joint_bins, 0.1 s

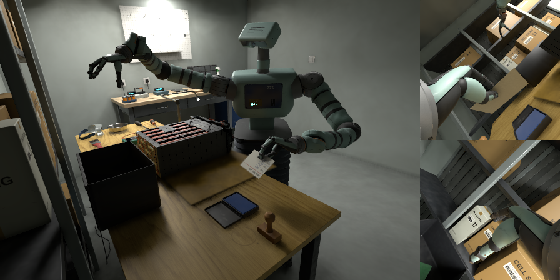R joints 101 102 -69 84 91 -67 54, 578 -549 1223, 39 -16 -91, 84 -35 42, 81, tips 13 -10 103, 18 90 104, 3 90 105. L joints 50 34 -39 91 112 -19 -53, 587 -22 950, 42 -70 -58, -25 53 -81, 0, tips 13 -34 104, 17 -43 105, 4 -44 105. Torso joints 207. Camera 1283 -54 1269, -92 -19 -34, -18 98 -6

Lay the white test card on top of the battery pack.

128 128 128 128 128 128 128 255 128 128 128 128 128 128 128 128 128 144 127 113 126 118 133 147 1 128 128 128 128 128 128 128 128 128 128
